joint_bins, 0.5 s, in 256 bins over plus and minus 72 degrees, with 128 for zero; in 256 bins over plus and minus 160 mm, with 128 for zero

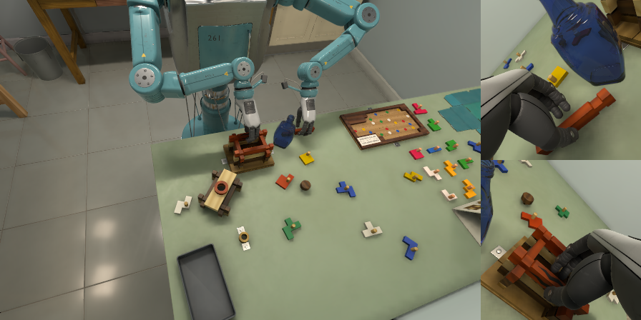R joints 72 14 -81 109 28 -98 84, 472 7 103, 0 -1 -100, 100 1 0, 22, tips 15 28 124, 24 65 126, 6 66 126. L joints 79 64 -104 127 22 -61 84, 441 248 33, 1 0 -100, -100 3 -1, 26, tips 15 -26 124, 24 -67 125, 6 -67 125. Torso joints 274. Base. Camera 942 -229 761, -48 23 -85, 28 95 10

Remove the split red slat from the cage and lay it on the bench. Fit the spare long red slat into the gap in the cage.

127 128 127 128 127 129 128 0 128 131 128 128 122 128 128 122 128 129 126 124 125 124 130 132 33 128 123 128 128 133 128 128 135 128 128 128 128 128
